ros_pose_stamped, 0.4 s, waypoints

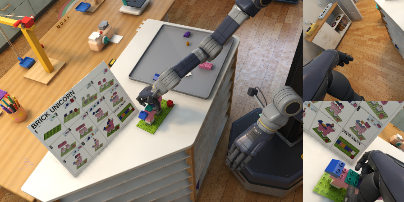R 644 -216 89, 8 9 -99, 45 -89 -5, 23, tips 17 20 106, 16 73 108, 6 43 73, -10 40 65, -21 39 58. L 516 232 235, 0 0 -100, -100 0 0, 96, tips 15 12 123, 21 -106 124, 4 -106 125, -13 -107 122, -28 -104 102. Base. Camera 909 553 1139, -22 -59 -78, -86 49 -14
right_pose: {position: {x: 0.6437, y: -0.2164, z: 0.0892}, orientation: {x: -0.971, y: -0.232, z: -0.050, w: 0.036}}
right_gripper: {position: 0.0233}
right_thumb: {thumb_x: 0.0166, thumb_y: 0.0201, thumb_z: 0.1062}
right_index: {index_x: 0.0165, index_y: 0.0732, index_z: 0.1076}
right_middle: {middle_x: 0.0063, middle_y: 0.0434, middle_z: 0.0729}
right_ring: {ring_x: -0.0099, ring_y: 0.0405, ring_z: 0.0646}
right_little: {little_x: -0.0213, little_y: 0.0392, little_z: 0.0580}
left_pose: {position: {x: 0.5163, y: 0.2317, z: 0.2352}, orientation: {x: 0.707, y: -0.707, z: 0.000, w: 0.001}}
left_gripper: {position: 0.0960}
left_thumb: {thumb_x: 0.0151, thumb_y: 0.0120, thumb_z: 0.1231}
left_index: {index_x: 0.0211, index_y: -0.1057, index_z: 0.1242}
left_middle: {middle_x: 0.0040, middle_y: -0.1062, middle_z: 0.1253}
left_ring: {ring_x: -0.0125, ring_y: -0.1069, ring_z: 0.1215}
left_little: {little_x: -0.0281, little_y: -0.1044, little_z: 0.1022}
base: {forward: 0.0000, left: 0.0000, turn_left: 0.000}

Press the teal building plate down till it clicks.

right_pose: {position: {x: 0.6437, y: -0.2164, z: 0.0952}, orientation: {x: -0.971, y: -0.233, z: -0.045, w: 0.027}}
right_gripper: {position: 0.0240}
right_thumb: {thumb_x: 0.0165, thumb_y: 0.0201, thumb_z: 0.1070}
right_index: {index_x: 0.0164, index_y: 0.0733, index_z: 0.1075}
right_middle: {middle_x: 0.0063, middle_y: 0.0438, middle_z: 0.0735}
right_ring: {ring_x: -0.0100, ring_y: 0.0405, ring_z: 0.0656}
right_little: {little_x: -0.0210, little_y: 0.0393, little_z: 0.0587}
left_pose: {position: {x: 0.5163, y: 0.2314, z: 0.2354}, orientation: {x: 0.707, y: -0.707, z: 0.000, w: 0.000}}
